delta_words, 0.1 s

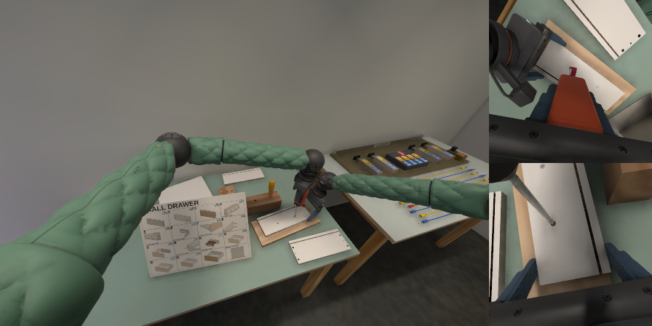R 304 765 553, -46 87 -19, -37 0 93, 100. L 255 609 517, 0 100 0, -71 0 -71, 42. Base. Camera 801, 0 62 78, 100 0 0

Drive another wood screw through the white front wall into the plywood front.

R right 0 tipaway 0 close 10 L left 1 down 14 tipaway 0 close 10 B500500500
